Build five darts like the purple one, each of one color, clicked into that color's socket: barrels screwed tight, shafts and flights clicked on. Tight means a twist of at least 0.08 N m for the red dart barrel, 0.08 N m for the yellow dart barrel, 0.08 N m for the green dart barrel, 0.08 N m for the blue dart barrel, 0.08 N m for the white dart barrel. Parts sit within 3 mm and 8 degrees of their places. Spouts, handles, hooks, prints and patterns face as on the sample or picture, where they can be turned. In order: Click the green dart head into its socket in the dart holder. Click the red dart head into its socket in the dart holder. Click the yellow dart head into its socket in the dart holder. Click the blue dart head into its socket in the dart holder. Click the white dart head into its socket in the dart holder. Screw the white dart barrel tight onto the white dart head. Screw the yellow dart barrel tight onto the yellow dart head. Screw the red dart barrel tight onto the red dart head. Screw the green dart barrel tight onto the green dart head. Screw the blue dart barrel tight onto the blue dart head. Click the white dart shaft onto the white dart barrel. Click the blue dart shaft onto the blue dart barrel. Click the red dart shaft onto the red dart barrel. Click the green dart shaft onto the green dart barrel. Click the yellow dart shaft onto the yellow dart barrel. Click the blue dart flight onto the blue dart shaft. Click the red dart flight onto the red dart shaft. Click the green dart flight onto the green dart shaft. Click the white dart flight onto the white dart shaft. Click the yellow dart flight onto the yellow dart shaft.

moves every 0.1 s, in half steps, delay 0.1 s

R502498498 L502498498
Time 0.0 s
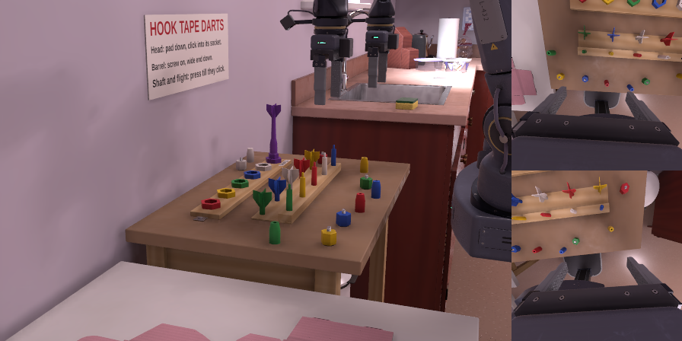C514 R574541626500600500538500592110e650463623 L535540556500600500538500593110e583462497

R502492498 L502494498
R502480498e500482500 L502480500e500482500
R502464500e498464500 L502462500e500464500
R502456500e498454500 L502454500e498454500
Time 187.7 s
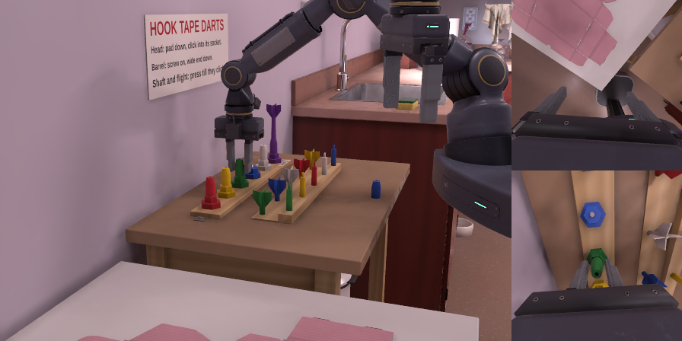C514 R488590603500600500599500486031e550485583 L549530453500600500483500598110e625453459

R502498500500378498500
R502498500500378498500
R502498500500380500500
R502498502498378500500
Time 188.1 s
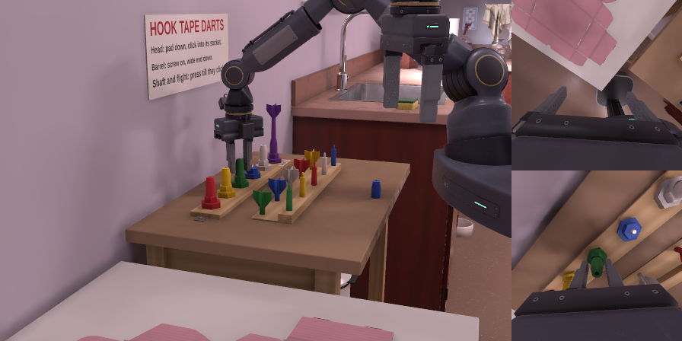C514 R488590602500600500572500569031e551484591 L549530453500600500483500598110e625453459

R502500502498380500500
R502500500500380500500
R502498500500380500500e502502524
R502498500500378500500
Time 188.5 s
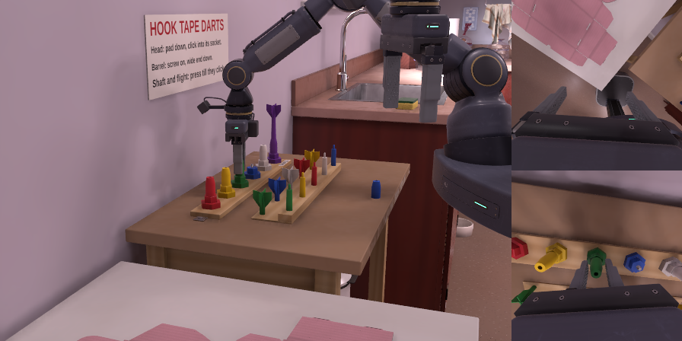C514 R488590603500600500504500600031e551484597 L549530453500600500483500598110e625453459

R502498500500378500500
R502500500500378500500
R502498500500378500500
R502498502500380500500
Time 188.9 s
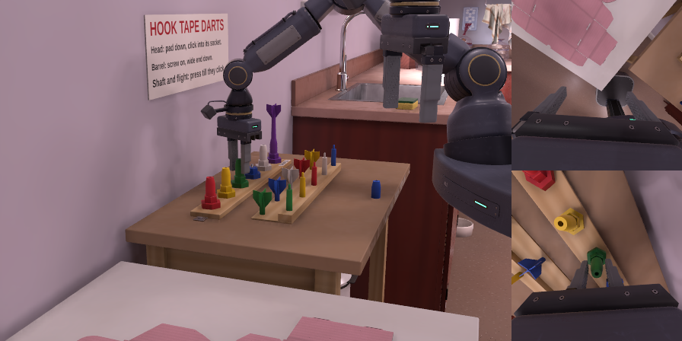C514 R488590602500600500424500565031e552485604 L549530453500600500483500598110e625452459

R502498500500378500500
R502498500498376502500
R502498500498378500500
R502498500500380500500
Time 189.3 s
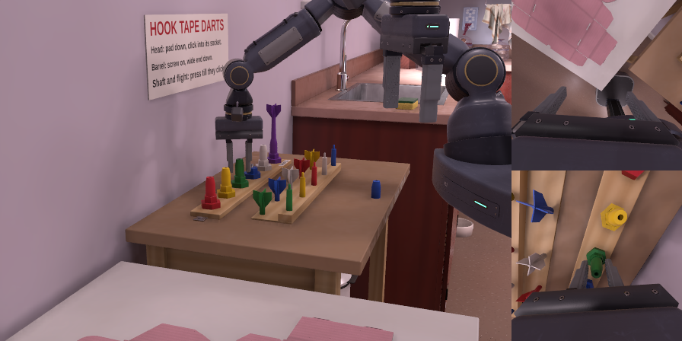C514 R488590602500600500402500481031e553487611 L549530453500600500483500598110e625452459

R502500500500378500500
R502500500500380500500
R502498500500384502469
R502498500498400502500
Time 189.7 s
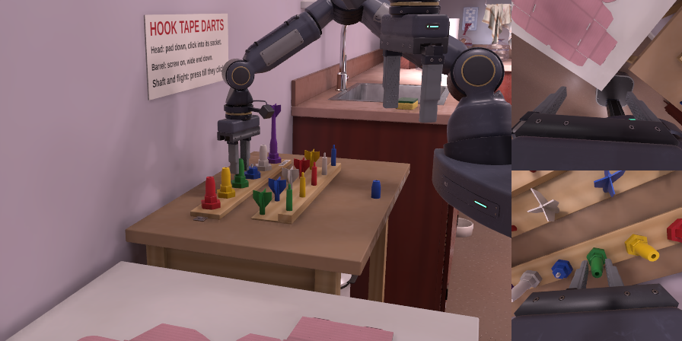C514 R488590602500600500462500408031e554491618 L549530453500600500483500598110e625452459

R502498500500426500500
R502498500500458500500
hold
hold
